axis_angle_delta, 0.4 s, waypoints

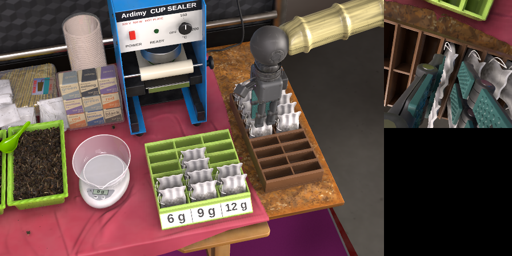R 628 -384 104, 0 -1 -100, 68 -73 1, 20. Base. Camera 235 640 1274, 34 -58 -74, -87 -48 -2

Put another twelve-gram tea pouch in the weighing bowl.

position: 0.0 0.0 -2.7; rotation: 0.57 -0.82 0.09 0.1
base: 0.0 0.0 0.0
